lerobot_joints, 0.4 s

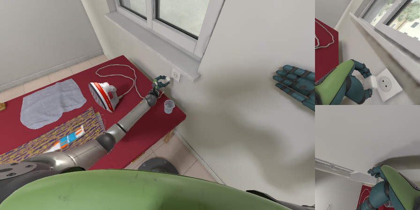R joints -11 38 58 143 93 -69 95, 361 -314 1253, 44 90 5, 87 -41 -29, 96, tips 15 -12 123, 21 106 124, 4 106 125, -13 107 122, -28 104 102. L joints 23 9 -38 79 -41 -23 147, 683 5 899, 61 -77 -18, -78 -62 0, 29, tips 8 -25 123, 25 -67 125, 9 -71 125, -10 -43 56, -22 -42 51. Camera 119 8 1438, 54 6 -84, 11 -99 0
{"right_j1.pos": -10.8, "right_j2.pos": 37.6, "right_j3.pos": 57.7, "right_j4.pos": 142.6, "right_j5.pos": 93.4, "right_j6.pos": -69.3, "right_j7.pos": 95.1, "right_grip.pos": 100, "right_thumb_x.pos": 14.9, "right_thumb_y.pos": -12.0, "right_thumb_z.pos": 123.1, "right_index_x.pos": 21.1, "right_index_y.pos": 105.6, "right_index_z.pos": 124.2, "right_middle_x.pos": 3.9, "right_middle_y.pos": 106.3, "right_middle_z.pos": 125.3, "right_ring_x.pos": -12.6, "right_ring_y.pos": 106.7, "right_ring_z.pos": 121.6, "right_little_x.pos": -28.2, "right_little_y.pos": 104.3, "right_little_z.pos": 102.2, "left_j1.pos": 23.3, "left_j2.pos": 9.4, "left_j3.pos": -37.7, "left_j4.pos": 78.5, "left_j5.pos": -40.8, "left_j6.pos": -22.7, "left_j7.pos": 146.7, "left_grip.pos": 30, "left_thumb_x.pos": 8.2, "left_thumb_y.pos": -25.1, "left_thumb_z.pos": 123.2, "left_index_x.pos": 25.0, "left_index_y.pos": -66.8, "left_index_z.pos": 124.8, "left_middle_x.pos": 8.9, "left_middle_y.pos": -70.6, "left_middle_z.pos": 125.5, "left_ring_x.pos": -10.1, "left_ring_y.pos": -43.0, "left_ring_z.pos": 55.8, "left_little_x.pos": -22.0, "left_little_y.pos": -41.9, "left_little_z.pos": 50.8}

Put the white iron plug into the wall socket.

{"right_j1.pos": -10.8, "right_j2.pos": 37.6, "right_j3.pos": 57.8, "right_j4.pos": 142.6, "right_j5.pos": 93.5, "right_j6.pos": -69.3, "right_j7.pos": 95.0, "right_grip.pos": 100, "right_thumb_x.pos": 14.9, "right_thumb_y.pos": -12.0, "right_thumb_z.pos": 123.1, "right_index_x.pos": 21.1, "right_index_y.pos": 105.6, "right_index_z.pos": 124.2, "right_middle_x.pos": 3.9, "right_middle_y.pos": 106.3, "right_middle_z.pos": 125.3, "right_ring_x.pos": -12.6, "right_ring_y.pos": 106.7, "right_ring_z.pos": 121.6, "right_little_x.pos": -28.2, "right_little_y.pos": 104.3, "right_little_z.pos": 102.2, "left_j1.pos": 22.3, "left_j2.pos": 6.8, "left_j3.pos": -35.5, "left_j4.pos": 77.8, "left_j5.pos": -43.9, "left_j6.pos": -23.5, "left_j7.pos": 148.0, "left_grip.pos": 15, "left_thumb_x.pos": 22.7, "left_thumb_y.pos": -68.0, "left_thumb_z.pos": 103.3, "left_index_x.pos": 20.9, "left_index_y.pos": -44.8, "left_index_z.pos": 116.2, "left_middle_x.pos": 5.5, "left_middle_y.pos": -45.3, "left_middle_z.pos": 113.9, "left_ring_x.pos": -10.4, "left_ring_y.pos": -42.4, "left_ring_z.pos": 56.1, "left_little_x.pos": -21.3, "left_little_y.pos": -41.0, "left_little_z.pos": 51.5}
